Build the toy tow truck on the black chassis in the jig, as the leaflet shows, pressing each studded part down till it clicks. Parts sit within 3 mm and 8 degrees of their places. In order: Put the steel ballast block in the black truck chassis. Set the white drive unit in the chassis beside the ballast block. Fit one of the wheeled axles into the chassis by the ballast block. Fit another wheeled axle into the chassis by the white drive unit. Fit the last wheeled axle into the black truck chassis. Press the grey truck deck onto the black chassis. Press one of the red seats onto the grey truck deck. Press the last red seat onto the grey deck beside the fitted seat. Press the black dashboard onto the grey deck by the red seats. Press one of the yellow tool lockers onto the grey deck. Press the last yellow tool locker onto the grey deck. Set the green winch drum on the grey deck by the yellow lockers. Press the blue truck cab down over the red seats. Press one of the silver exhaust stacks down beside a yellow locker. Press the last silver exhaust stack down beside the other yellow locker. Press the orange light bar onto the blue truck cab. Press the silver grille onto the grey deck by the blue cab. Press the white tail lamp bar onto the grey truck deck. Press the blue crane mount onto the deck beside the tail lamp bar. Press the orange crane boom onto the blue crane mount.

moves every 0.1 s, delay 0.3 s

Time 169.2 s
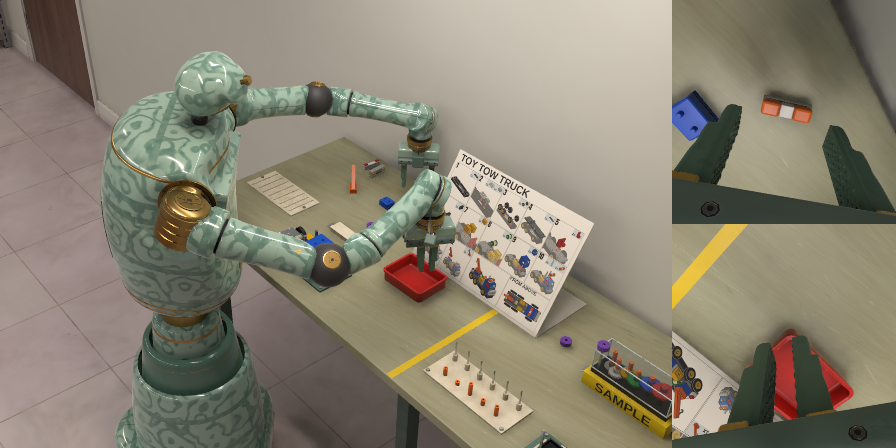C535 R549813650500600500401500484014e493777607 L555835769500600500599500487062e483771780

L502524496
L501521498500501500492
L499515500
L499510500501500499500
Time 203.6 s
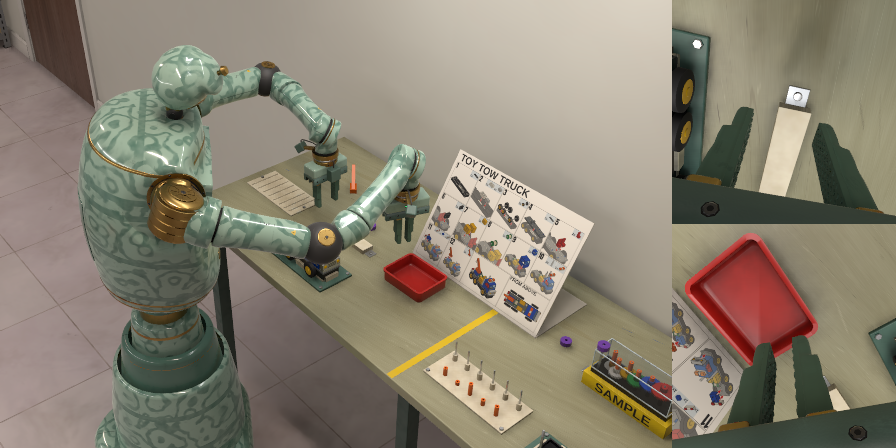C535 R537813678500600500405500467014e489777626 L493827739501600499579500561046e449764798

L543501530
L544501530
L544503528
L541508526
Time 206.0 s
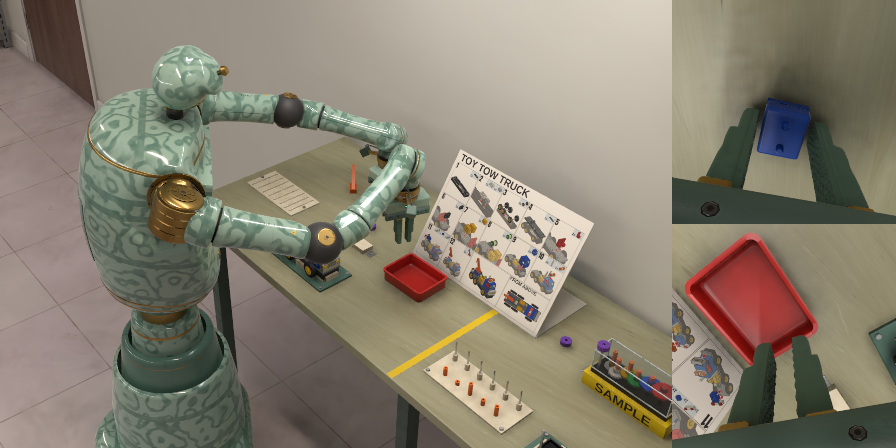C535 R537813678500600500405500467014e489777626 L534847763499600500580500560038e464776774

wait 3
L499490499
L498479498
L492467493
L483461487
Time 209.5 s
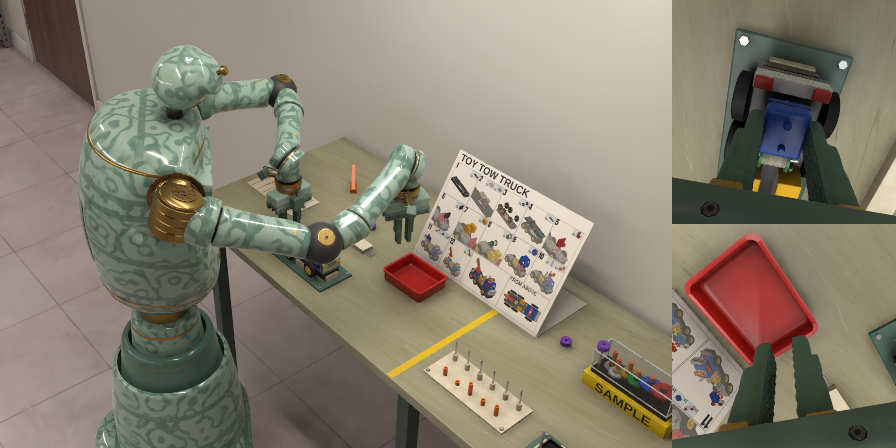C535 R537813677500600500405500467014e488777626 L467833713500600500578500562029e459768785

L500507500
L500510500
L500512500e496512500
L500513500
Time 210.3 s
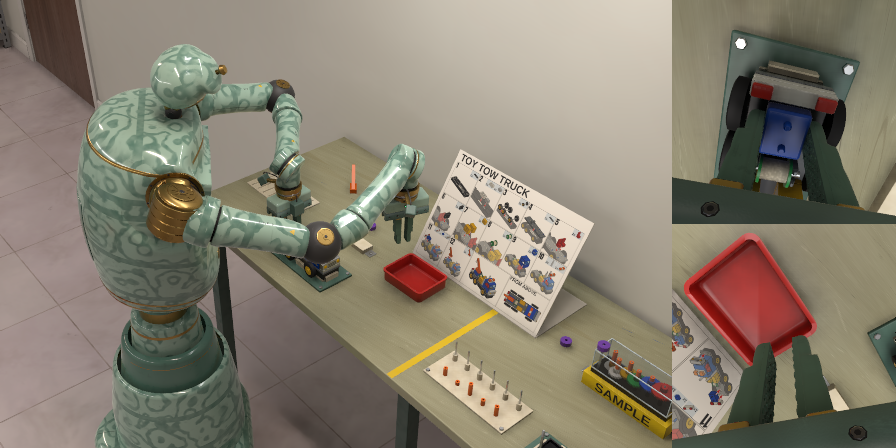C535 R536813678500600500405500467014e488777626 L467837713501600500578500562029e458771785

L499502500
L499500500
L500500499500501500510
L500500499500501500505
hold
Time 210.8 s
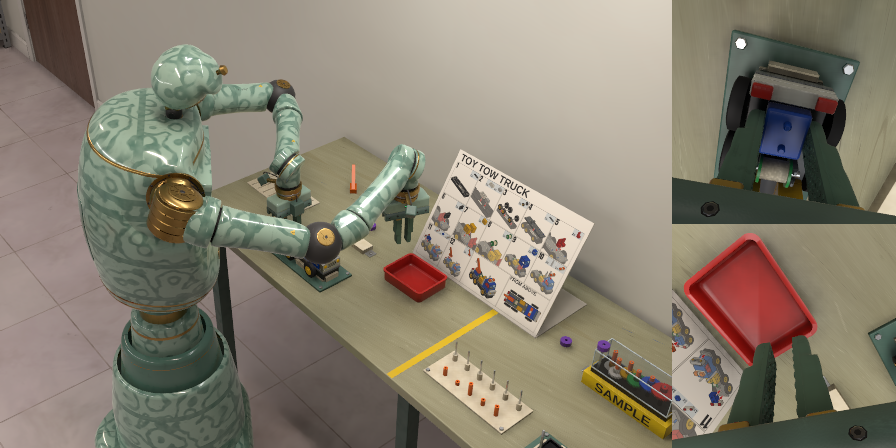C535 R537814677500600500405500467014e488777626 L467836713500600500578500562029e458771785

L499499500
hold
hold
hold
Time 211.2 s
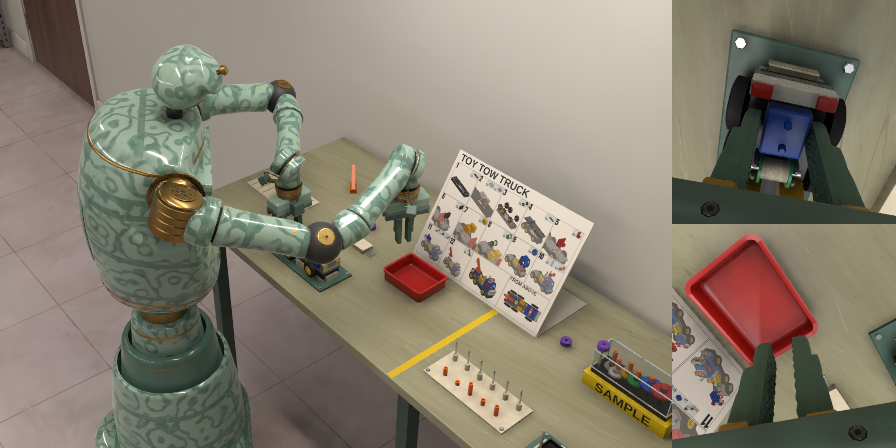C535 R537813677500600500405500467014e488777626 L467837713500600500579500562034e458771785

L500490500
L500478501
L504466506500504500500
L508460514500509500500
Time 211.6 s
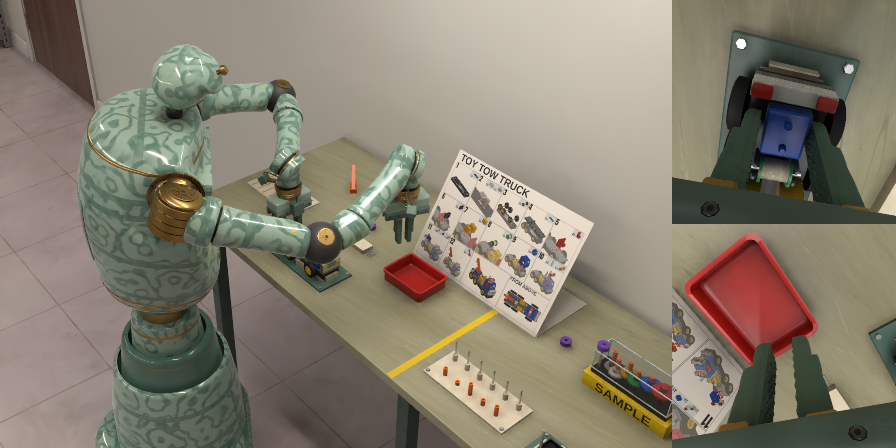C535 R537813678500600500405500467014e488777626 L467836713500600500579500562034e458771785

L515466526500511501500
L521477537500511501500
L525488544500511500500
L526496547500511500500e473505525
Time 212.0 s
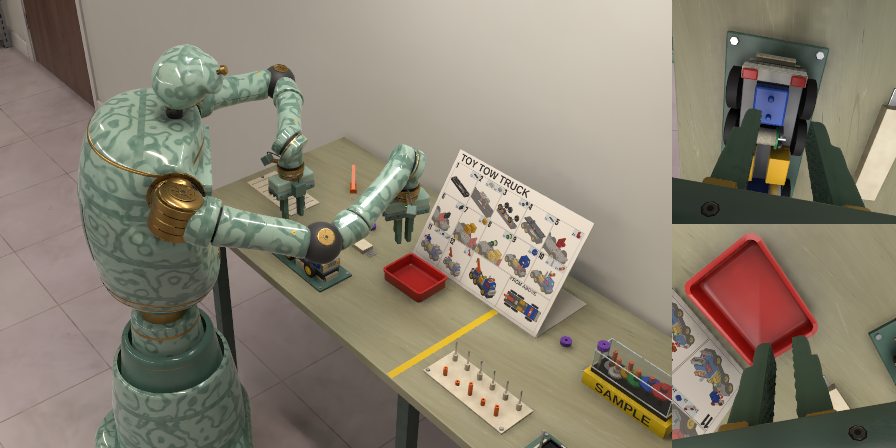C535 R537813677500600500405500467014e488777626 L469822717501600500584500555034e458762788

L526503547501511500500e476510520
L526506547501512500500
L526507546501512500500
L526508546501511500500
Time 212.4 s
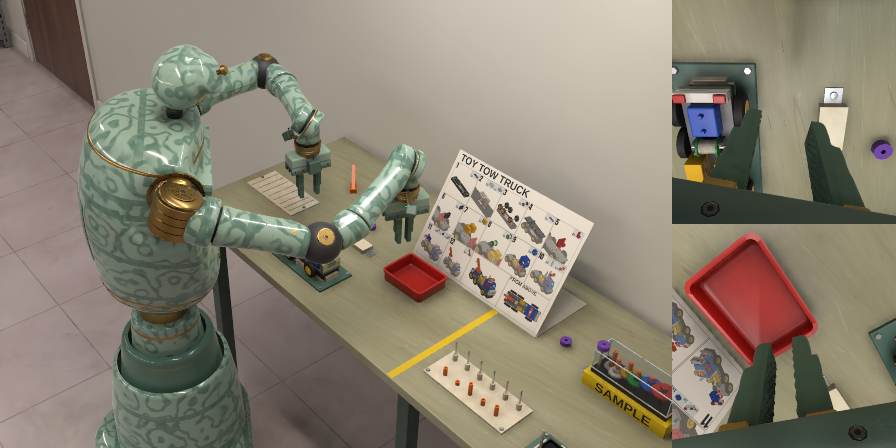C535 R537813678500600500405500467014e488777626 L480818736500600499591501541034e448759799

L526508546501511499500
L526508546500511499500
L526508545500511500500
L526508545501511499500
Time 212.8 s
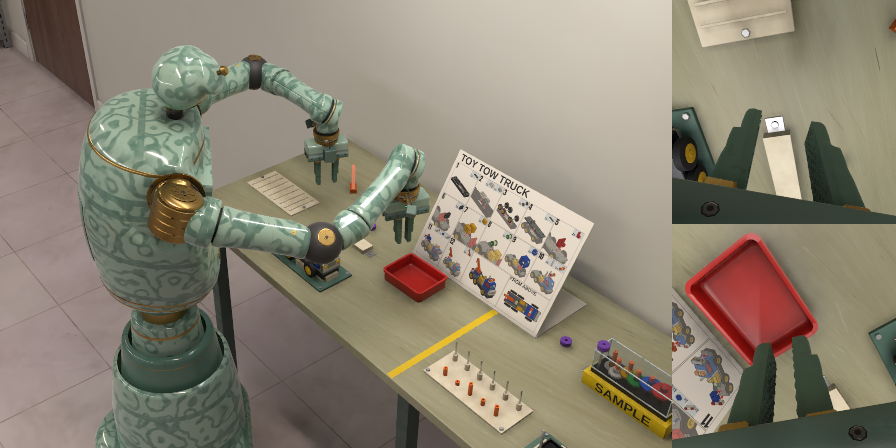C535 R537813678500600500405500467014e489777626 L492821755499600500597501525034e440762805

L525508542501511499500
L523507539501511499500
L517505529501510499500
L511503519501507499500
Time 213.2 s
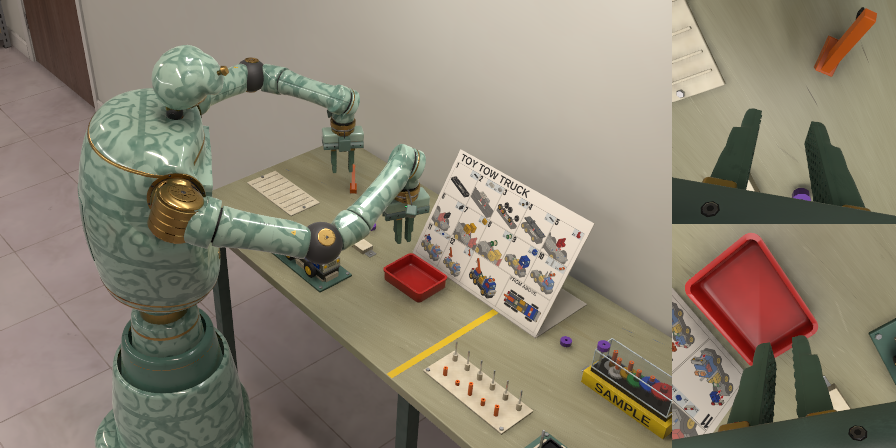C535 R537813678500600500405500467014e489777626 L503824774499600499600501509034e438765806

L506501509
hold
hold
L499500499500500500500
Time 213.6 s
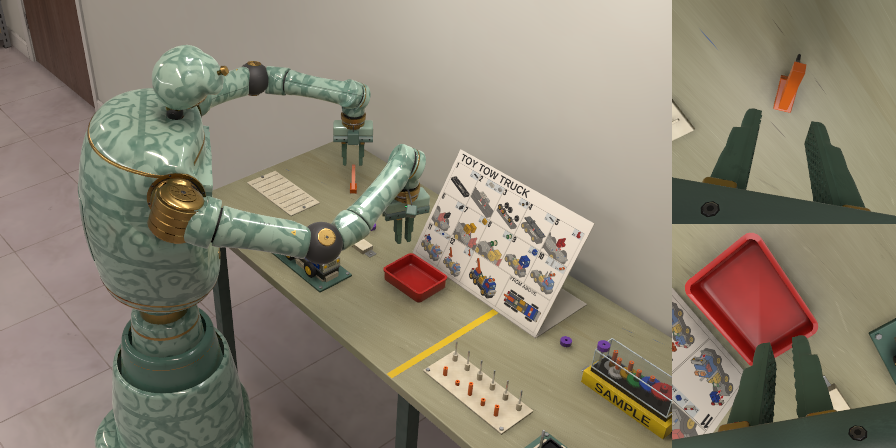C535 R537813678500600500405500467014e489777626 L510826785500600500600500497034e439767805

L499501499
L500508496
L501516493500501500500
L500520494
L500521498
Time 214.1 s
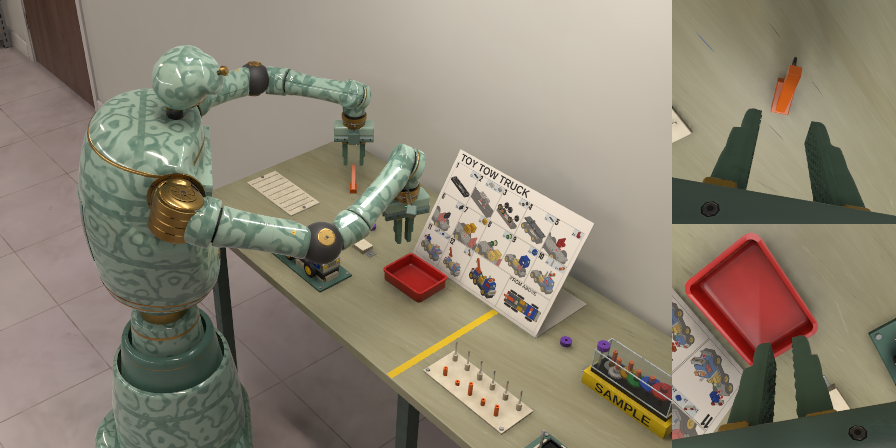C535 R537813678500600500405500467014e489777626 L510826785500600500600500497034e440767804

L499522500
L499521500
L499521500
L500521500500500500494
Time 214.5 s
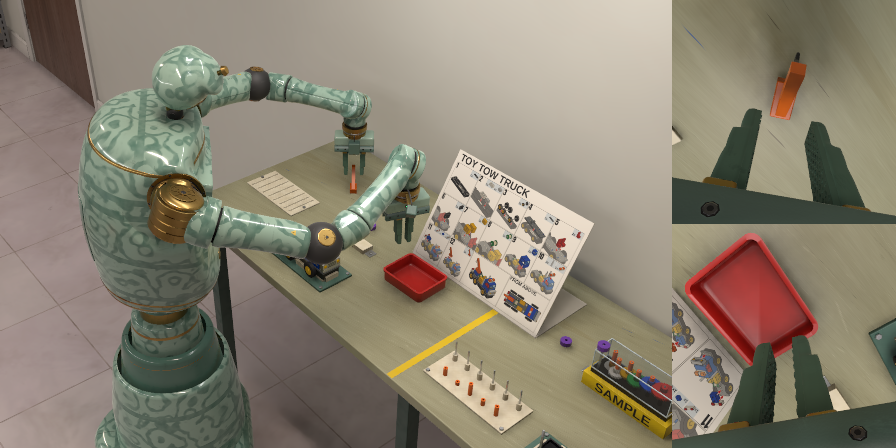C535 R537813678500600500405500467014e489777626 L510834783500600500600500496034e441771803

L500516500
L499511500
L500506500
hold
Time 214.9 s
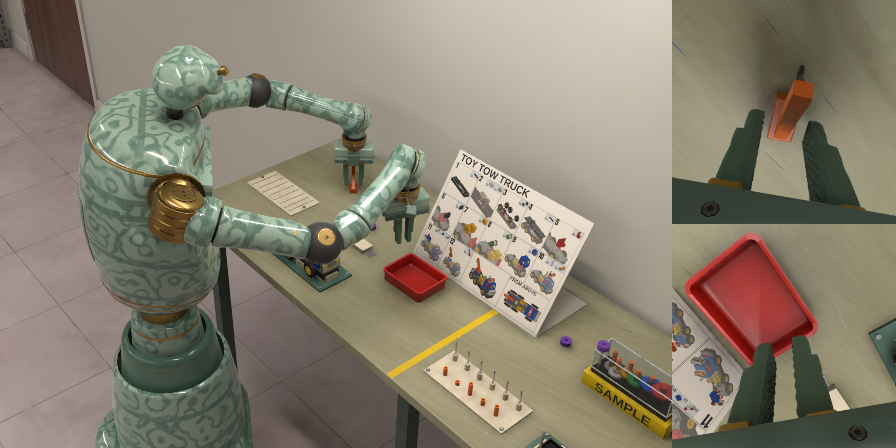C535 R537813678500600500405500467014e489777626 L510844783499600500600501496028e441775801

hold
L499500499
L499500500500500500472
hold
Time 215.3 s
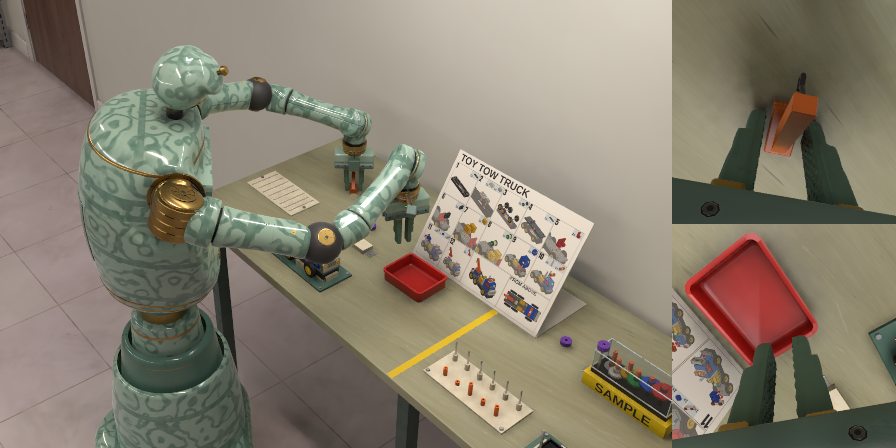C535 R537813678500600500405500467014e489777626 L510847783499600500600501496028e441777800

hold
hold
hold
hold
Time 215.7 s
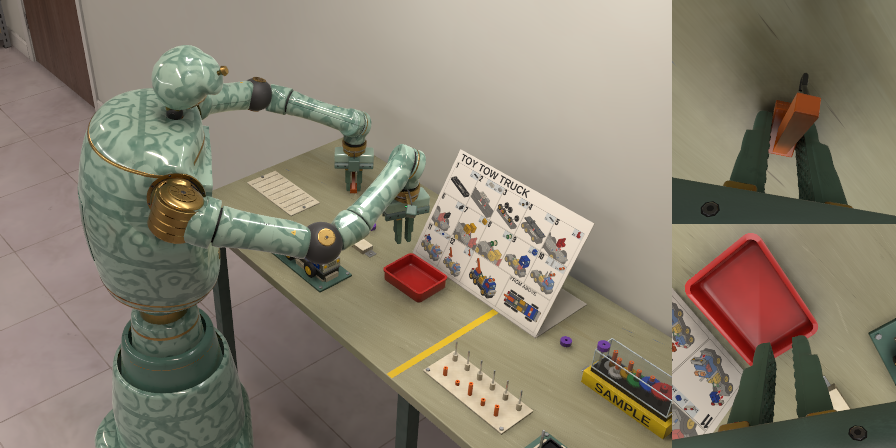C535 R537813678500600500405500467014e489777626 L510847783499600500600501496019e441777800

L499490499500498500500
L498479497500496500500
L494467491500493500500
L490462482500491500500
L483466471500490500500
L478474464500489500500
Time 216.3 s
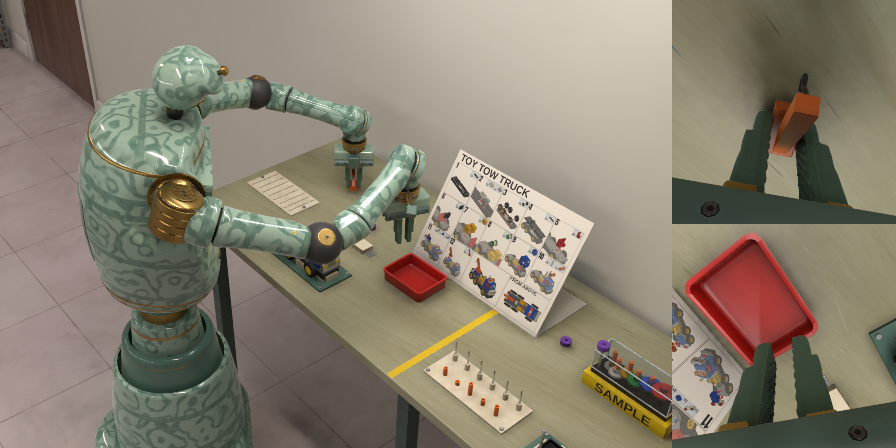C535 R537813678500600500405500467014e489777626 L510843783500600500600500499019e441775801

L474481459500489501500
L473487456499489501500
L472493454499489501500
L472496454500489501500
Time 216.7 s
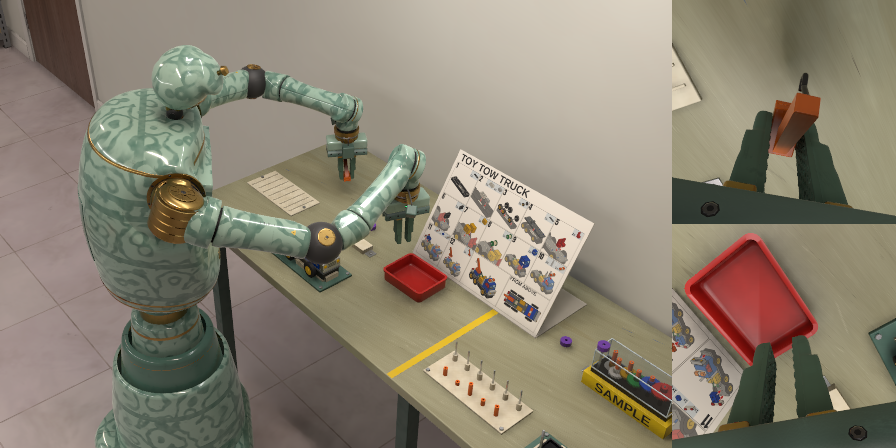C535 R537813678500600500405500467014e489777626 L504830773501600500599499513019e438769805

L472497454500489500500
L473498453499489500500
L473499454499489501500
L472499454499490501500
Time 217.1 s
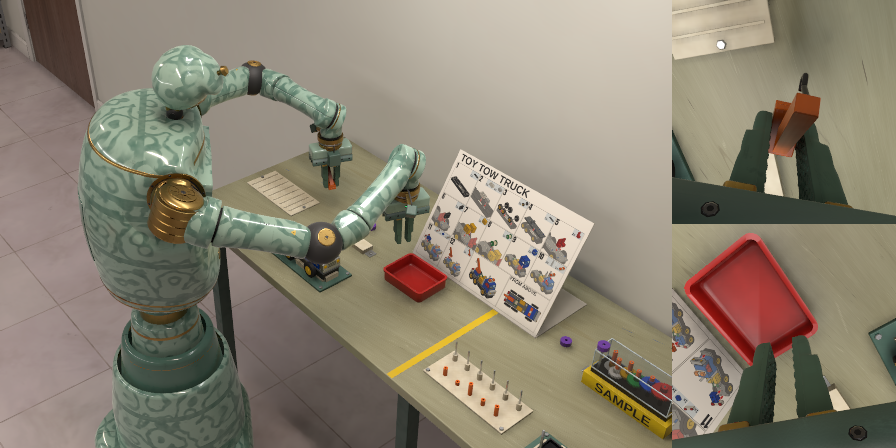C535 R537813678500600500405500467014e489777626 L492826754500600500596500529019e439767805

L472499454500490500500
L472499454500489500500
L474500457499489500500
L477502463499490501500
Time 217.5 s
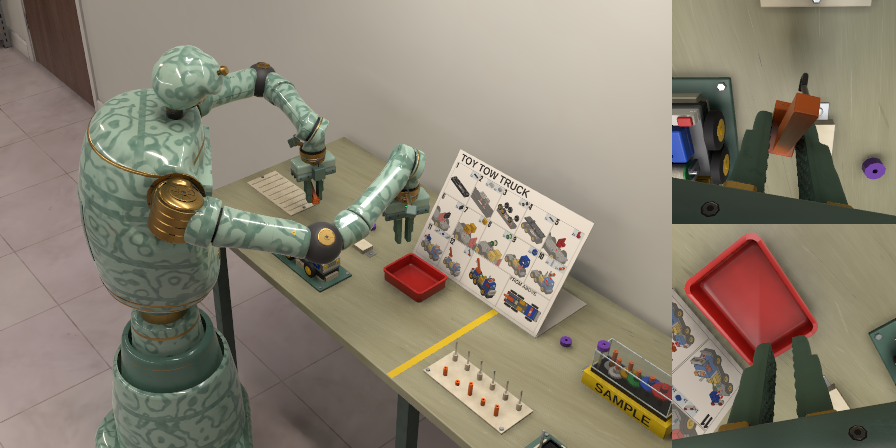C535 R537813678500600500405500467014e489777626 L481825736500600500590500544019e446766800

L484504473499491500500
L490506482500493500500
L494504491
hold
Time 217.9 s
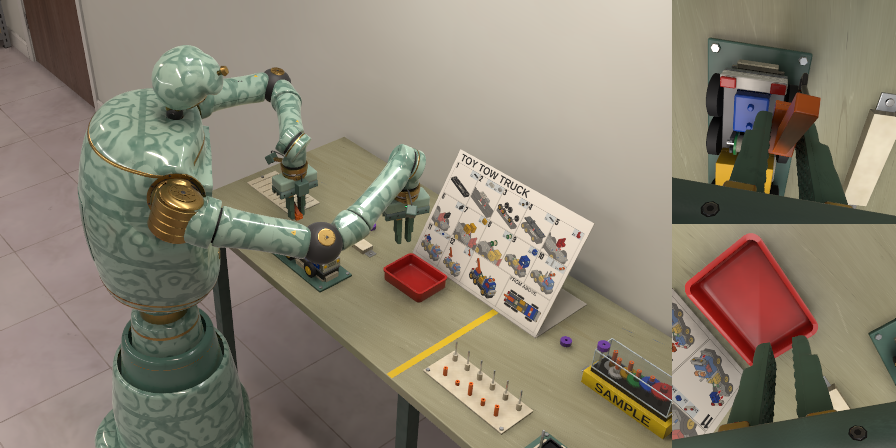C535 R537813677500600500405500467014e489777626 L469826718500600500582500557019e456765790

hold
hold
L500506500
L500512500499501501500
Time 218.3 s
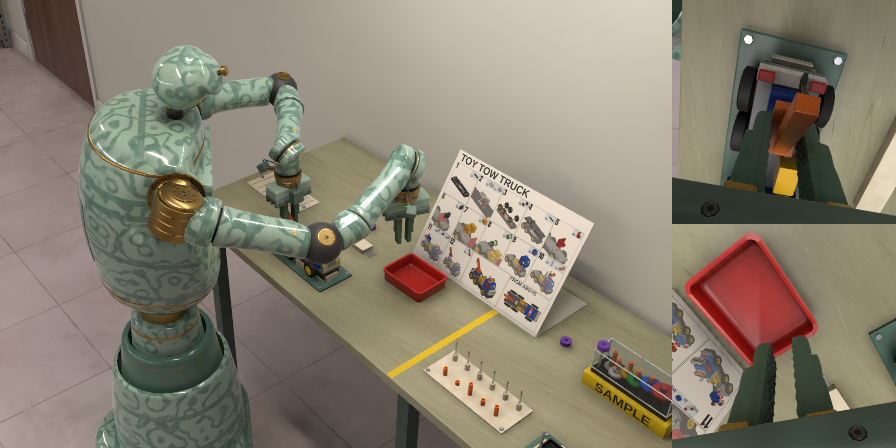C535 R537813678500600500405500467014e489777626 L466827713500600500579500562019e459766786

L500511500
L500507500
L500506500
L500507500
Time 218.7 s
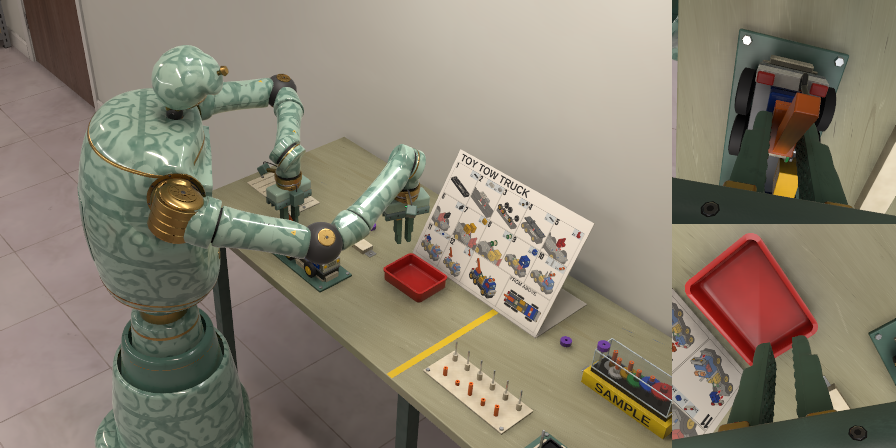C535 R537813677500600500405500467014e489777626 L467830713499600500579501561019e459768786

L500508500
L499510500
L499513500
L500514500
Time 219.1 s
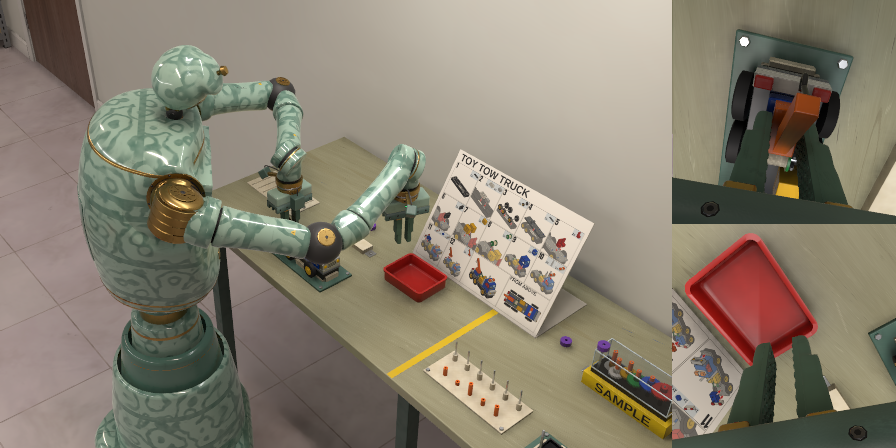C535 R537813677500600500405500467014e489777626 L467832713499600499579501561019e458770786

hold
hold
L500508500
L500502500
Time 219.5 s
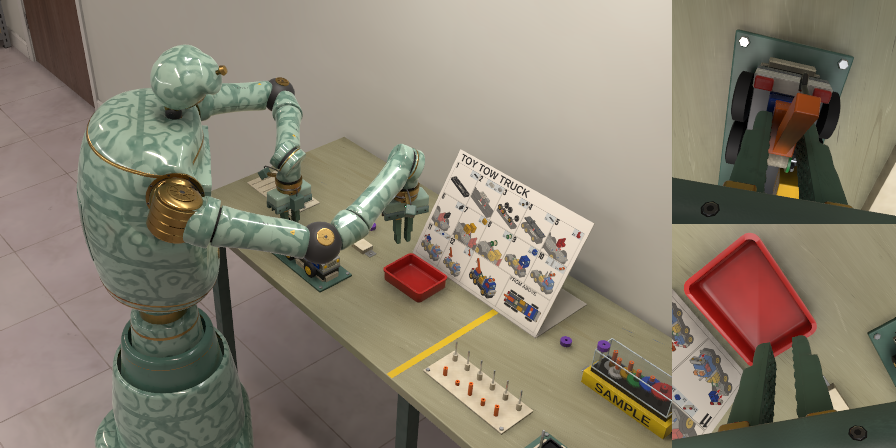C535 R536813678500600500405500467014e488777626 L467832713500600499579501561019e458770786

L500501500
L500500500500500500510
L500500500500500500507
hold
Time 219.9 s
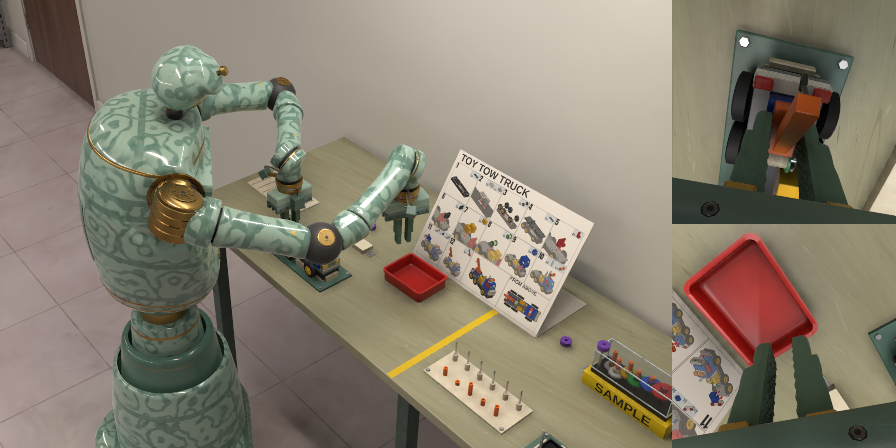C535 R537814678500600500405500467014e489777626 L467832713499600499579501561019e458770786

hold
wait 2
L499490500
L499478500
L500463500
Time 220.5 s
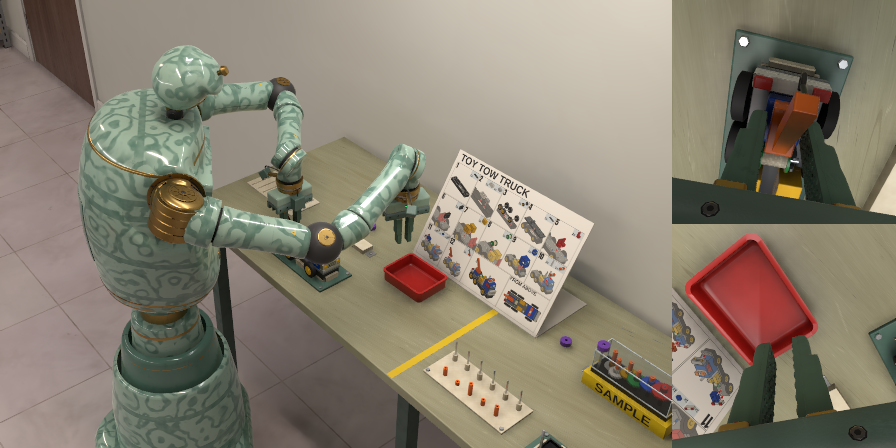C535 R537813677500600500405500467014e489777626 L467832713499600499579501561026e458770786

L500453501
L500447504500500500500
L500447508
L501452515
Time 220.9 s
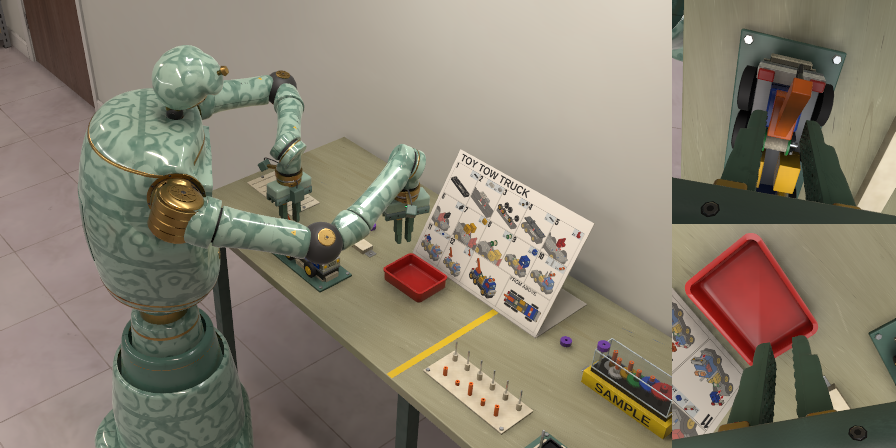C535 R537813678500600500405500467014e489777626 L467824714499600499579501561026e459763786

L502460521500500500540e482475518
L502472521500500500540e483486516
L501483516500500500540
L500492508500500501535
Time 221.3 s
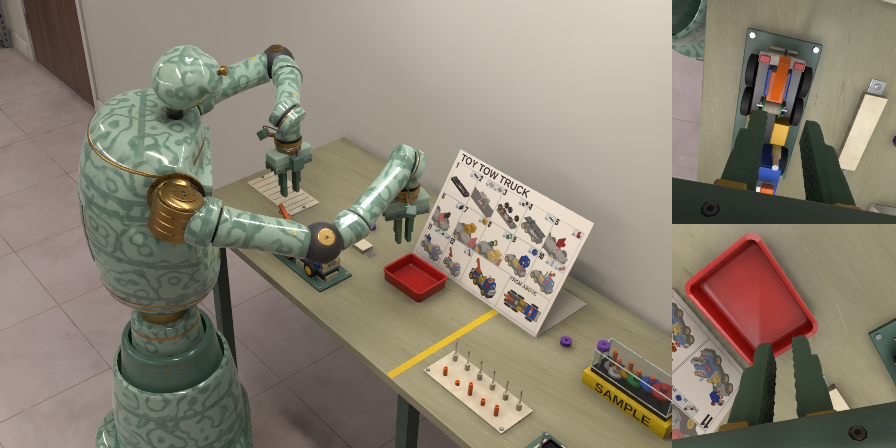C535 R537813677500600500405500467014e489777626 L467803717500600499579501561026e457746790

hold
L500500500501500500500
hold
hold
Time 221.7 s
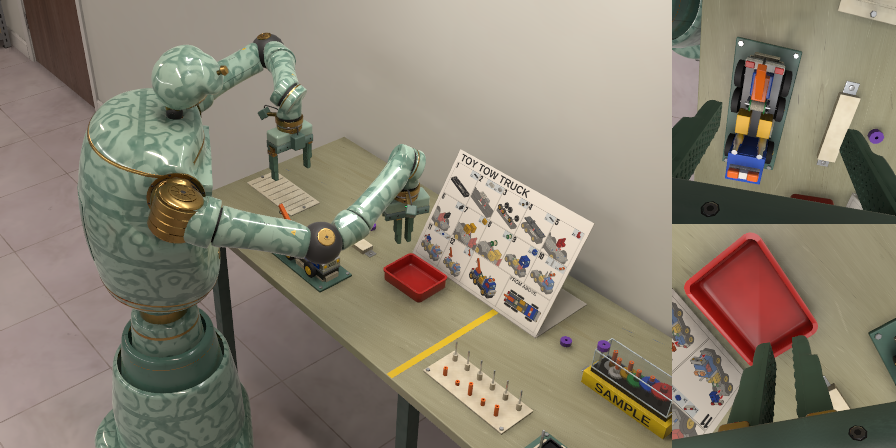C535 R537813678500600500405500467014e489777626 L468794724499600499579501561100e451742795

hold
hold
hold
hold
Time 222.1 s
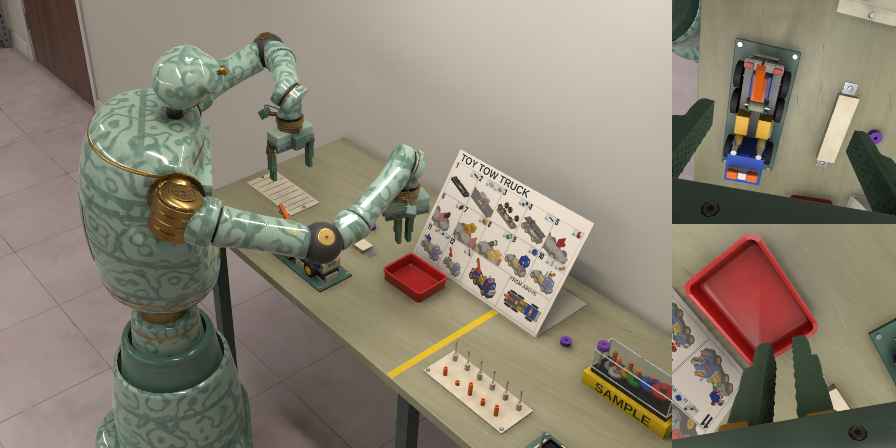C535 R537813678500600500405500467014e489777626 L468794724499600499579501561100e451742795

hold
hold
hold
hold
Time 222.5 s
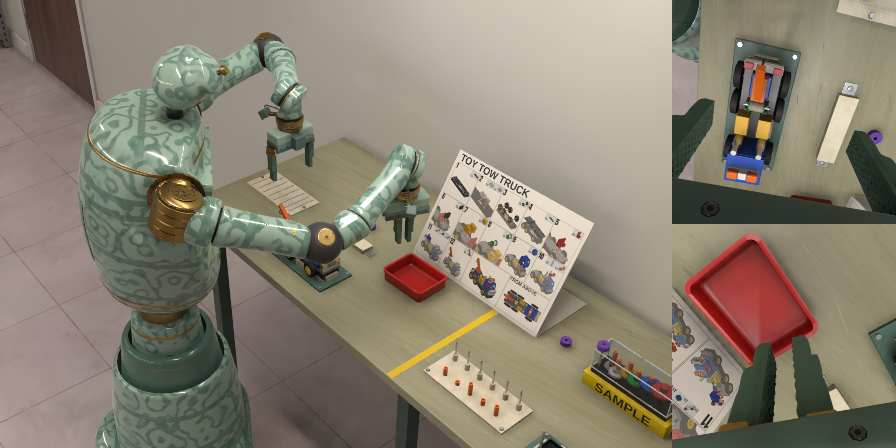C535 R537813678500600500405500467014e489777626 L468794724499600499579501561100e451742795

hold
hold
hold
hold
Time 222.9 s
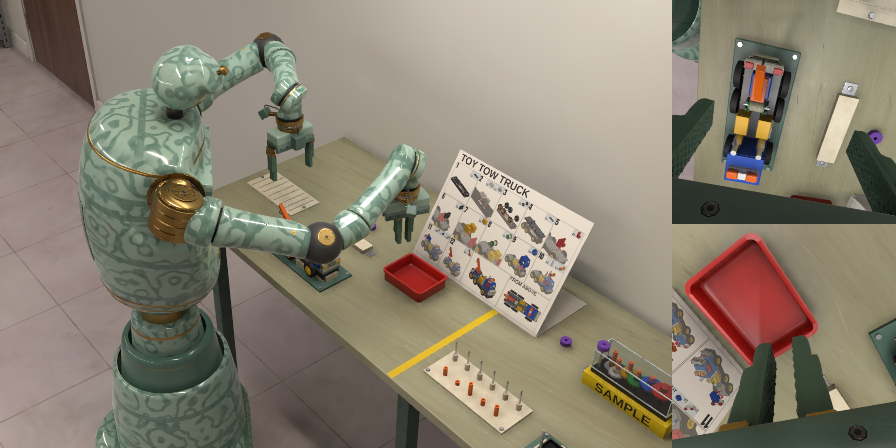C535 R537813678500600500405500467014e489777626 L468794724499600499579501561100e452742795

done
